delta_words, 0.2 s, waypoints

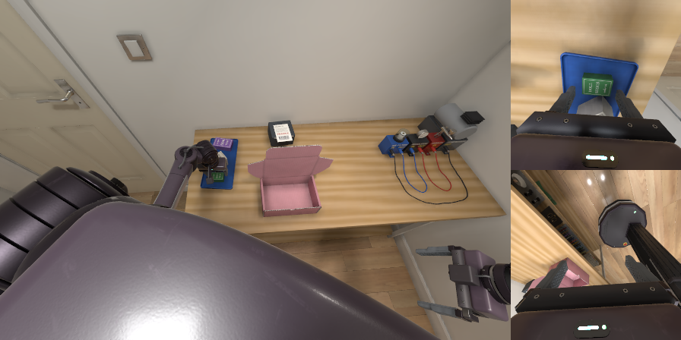R 409 533 23, -32 94 13, -37 0 -93, 110. L -178 754 448, 0 99 16, -100 0 0, 76. Head 27 58. Camera 807, 0 85 53, 100 0 0

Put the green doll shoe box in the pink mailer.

R right 0 tipaway 0 L left 1 down 20 tipaway 0 close 2
